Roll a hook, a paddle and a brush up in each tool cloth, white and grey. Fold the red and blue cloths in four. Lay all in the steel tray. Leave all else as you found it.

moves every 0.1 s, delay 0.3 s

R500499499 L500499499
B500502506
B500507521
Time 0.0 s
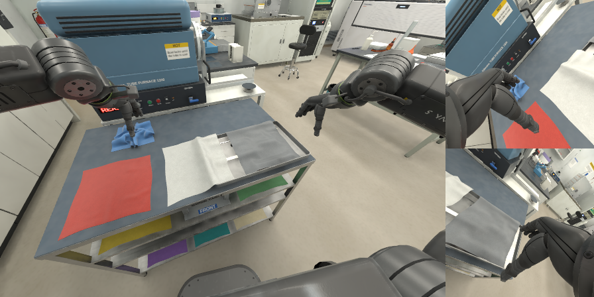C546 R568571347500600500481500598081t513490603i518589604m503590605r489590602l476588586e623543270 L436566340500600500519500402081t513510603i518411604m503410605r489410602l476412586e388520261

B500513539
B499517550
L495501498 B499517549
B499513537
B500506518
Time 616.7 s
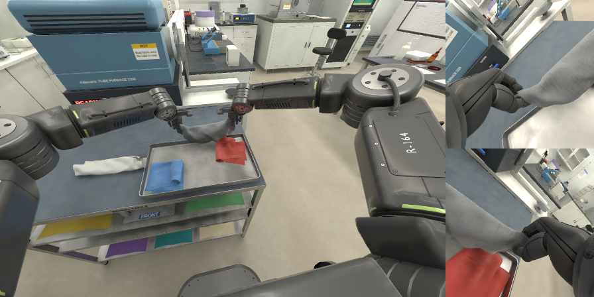C546 R511599383500600503486497599000t513535603i518548605m503548604r490544602l477546592e574534315 L455599376500600503514503401002t513465603i518450605m503451604r490455602l477453592e412544292

B495497500
B494497500
B494498500
B495498500
B495498500
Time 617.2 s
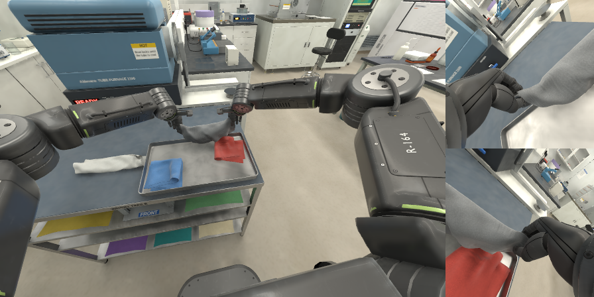C546 R511599383500600503486497599000t513535603i518548605m503548604r490544602l477546592e574534315 L455599376500600503514503401002t513465603i518450605m503451604r490455602l477453592e412544292

B495498500
B495498500
B495498500
B495498500
B495498500
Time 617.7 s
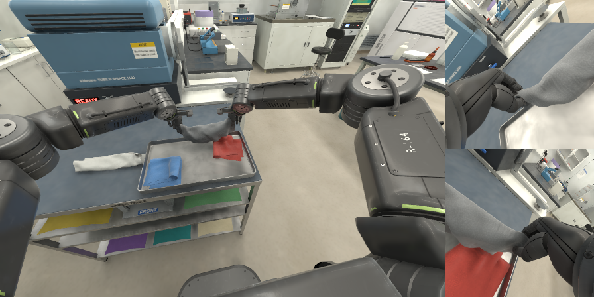C546 R511599383500600503486497599000t513535603i518548605m503548604r490544602l477546592e574534315 L455599376500600503514503401002t513465603i518450605m503451604r490455602l477453592e412544292

B496498500
B496498500
B496498500
B496498500
B496498500
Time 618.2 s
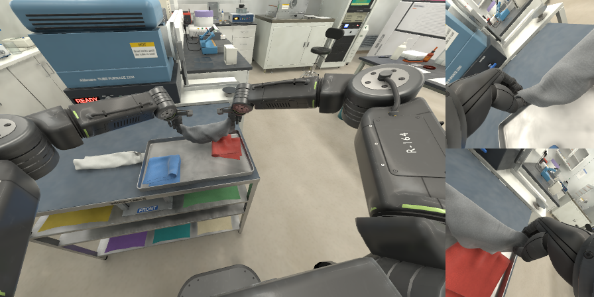C546 R511599383500600503486497599000t513535603i518548605m503548604r490544602l477546592e574534315 L455599376500600503514503401002t513465603i518450605m503451604r490455602l477453592e412544292

B497499500
B497499500
B497499500
hold
B498499500
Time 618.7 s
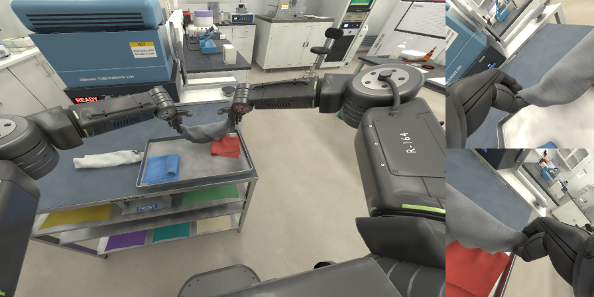C546 R511599383500600503486497599000t513535603i518548605m503548604r490544602l477546592e574534316 L455599376500600503514503401002t513465603i518450605m503451604r490455602l477453592e412544292

hold
B498499500
hold
hold
B499500500
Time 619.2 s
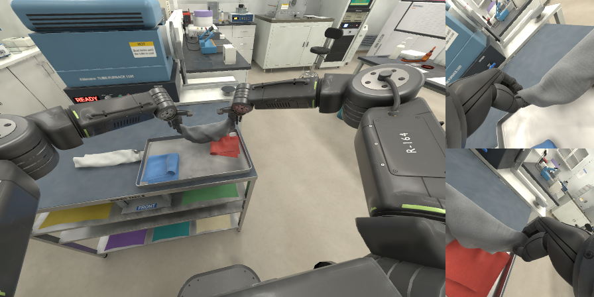C546 R511599383500600503486497599000t513535603i518548605m503548604r490544602l477546592e574534315 L455599376500600503514503401002t513465603i518450605m503451604r490455602l477453592e412544292

B493497500
B482492500
B474489500
B477490500
hold
